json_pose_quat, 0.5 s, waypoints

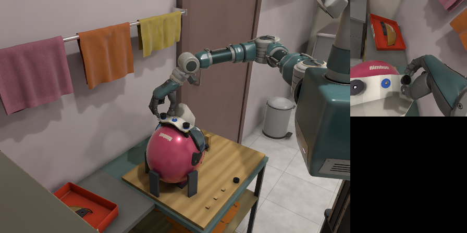R 533 -326 1087, 0 0 -100, 90 43 0, 32, tips 15 23 124, 24 70 125, 6 71 125, -10 42 63, -22 39 56. Base. Camera 330 646 1639, 14 -86 -50, -99 -16 0
{"arm": {"position": [0.533, -0.326, 1.087], "rotation": [0.003, 0.534, 0.846, 0.000], "gripper": 0.032, "thumb": [0.015, 0.023, 0.124], "index": [0.024, 0.070, 0.125], "middle": [0.006, 0.071, 0.125], "ring": [-0.010, 0.042, 0.063], "little": [-0.022, 0.039, 0.056]}, "base": [0.000, 0.000, 0.000]}

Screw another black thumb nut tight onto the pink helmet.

{"arm": {"position": [0.534, -0.327, 1.088], "rotation": [0.004, 0.112, 0.994, 0.002], "thumb": [0.015, 0.024, 0.124], "middle": [0.006, 0.070, 0.126], "ring": [-0.010, 0.041, 0.065], "little": [-0.021, 0.039, 0.059]}}
